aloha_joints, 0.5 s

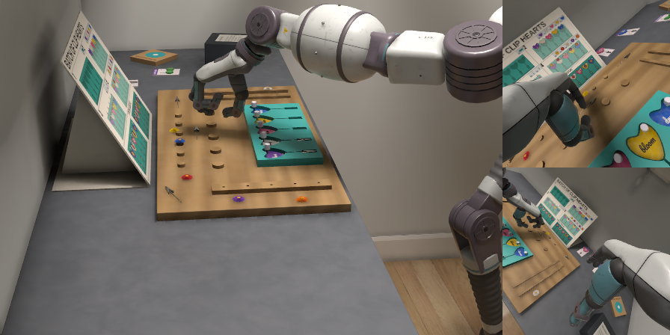R joints 26 143 -35 123 -22 7 153, 537 -546 283, 0 0 -100, 100 0 0, 119, tips 21 -14 152, 30 130 154, 6 130 155. L joints 96 14 -81 84 50 -56 34, 789 -210 62, 2 -6 -100, -76 65 -5, 8, tips 24 -38 133, 27 -78 135, 9 -54 92. Torso joints 441. Camera 1542 1374 696, -43 -81 -40, -88 47 0
[1.675, 0.240, -1.411, 1.461, 0.875, -0.975, 0.589, 0.07, 0.024, -0.038, 0.133, 0.027, -0.078, 0.135, 0.009, -0.054, 0.092, 0.457, 2.494, -0.608, 2.147, -0.391, 0.115, 2.672, 1.00, 0.021, -0.014, 0.152, 0.030, 0.130, 0.154, 0.006, 0.130, 0.155, 0.441]

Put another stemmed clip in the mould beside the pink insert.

[1.663, 0.086, -1.431, 1.309, 0.616, -1.109, 0.995, 0.07, 0.024, -0.038, 0.133, 0.027, -0.077, 0.135, 0.009, -0.054, 0.092, 0.457, 2.492, -0.608, 2.147, -0.391, 0.114, 2.672, 1.00, 0.021, -0.014, 0.152, 0.030, 0.130, 0.154, 0.006, 0.130, 0.155, 0.442]
